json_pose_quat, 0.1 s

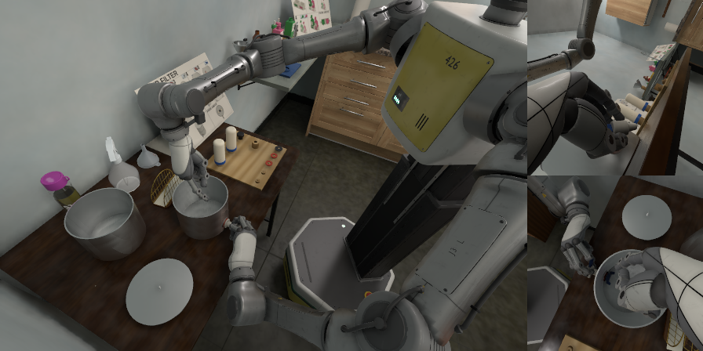R 626 10 204, -61 -32 -72, 36 70 -62, 0, tips 28 89 102, 31 124 129, 6 43 76, -11 39 75. L 561 98 42, 32 -81 -49, 33 58 -75, 14, tips 16 -35 134, 25 -67 135, 6 -64 135, -11 -47 60. Base. Camera 572 485 710, -13 -67 -73, -99 10 9
{"right": {"position": [0.626, 0.010, 0.204], "rotation": [0.260, -0.284, -0.884, 0.265], "gripper": 0.000, "thumb": [0.028, 0.089, 0.102], "index": [0.031, 0.124, 0.129], "middle": [0.006, 0.043, 0.076], "ring": [-0.011, 0.039, 0.075]}, "left": {"position": [0.561, 0.098, 0.042], "rotation": [0.224, 0.072, 0.860, -0.454], "gripper": 0.014, "thumb": [0.016, -0.035, 0.134], "index": [0.025, -0.067, 0.135], "middle": [0.006, -0.064, 0.135], "ring": [-0.011, -0.047, 0.060]}, "base": [0.000, 0.000, 0.000]}

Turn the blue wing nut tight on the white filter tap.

{"right": {"thumb": [0.028, 0.086, 0.102], "index": [0.031, 0.119, 0.131], "middle": [0.006, 0.043, 0.070], "ring": [-0.011, 0.040, 0.066]}, "left": {"gripper": 0.000, "thumb": [0.015, -0.054, 0.128], "index": [0.023, -0.054, 0.131], "middle": [0.006, -0.058, 0.133]}}
